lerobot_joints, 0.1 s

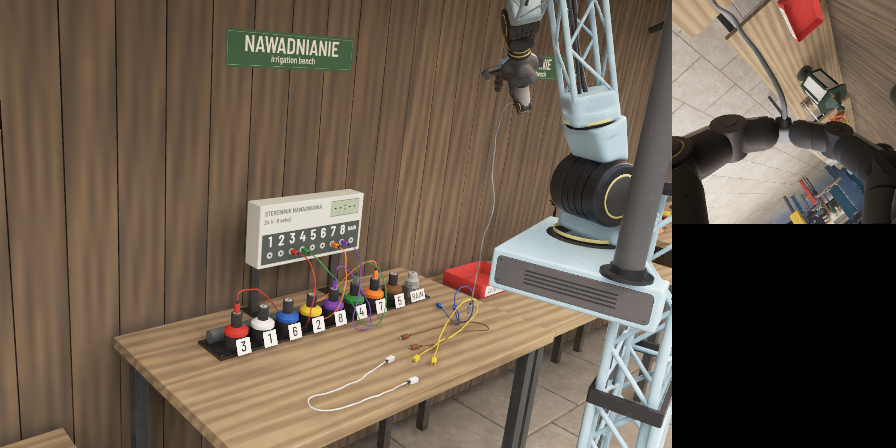R joints -60 20 -115 123 1 31 -1, 404 -446 732, 11 -61 -78, 60 -58 54, 7, tips 0 -16 158, 30 94 176, 0 14 160, -30 94 176. Torso joints 776. Camera -219 1374 868, 53 -80 -28, -82 -57 8
{"j1.pos": -60.2, "j2.pos": 19.9, "j3.pos": -115.2, "j4.pos": 123.1, "j5.pos": 0.6, "j6.pos": 30.8, "j7.pos": -0.7, "grip.pos": 5, "thumb_x.pos": 0.0, "thumb_y.pos": -16.3, "thumb_z.pos": 157.7, "index_x.pos": 30.3, "index_y.pos": 94.2, "index_z.pos": 176.4, "middle_x.pos": 0.0, "middle_y.pos": 13.9, "middle_z.pos": 159.5, "ring_x.pos": -30.3, "ring_y.pos": 94.2, "ring_z.pos": 176.0, "t1.pos": 775.9}

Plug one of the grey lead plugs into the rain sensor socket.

{"j1.pos": -60.3, "j2.pos": 19.9, "j3.pos": -115.3, "j4.pos": 123.1, "j5.pos": 0.7, "j6.pos": 30.8, "j7.pos": -0.8, "grip.pos": 0, "thumb_x.pos": 0.0, "thumb_y.pos": 1.3, "thumb_z.pos": 146.7, "index_x.pos": 30.3, "index_y.pos": 94.6, "index_z.pos": 176.8, "middle_x.pos": 0.0, "middle_y.pos": -13.8, "middle_z.pos": 141.0, "ring_x.pos": -30.3, "ring_y.pos": 94.2, "ring_z.pos": 176.0, "t1.pos": 776.0}
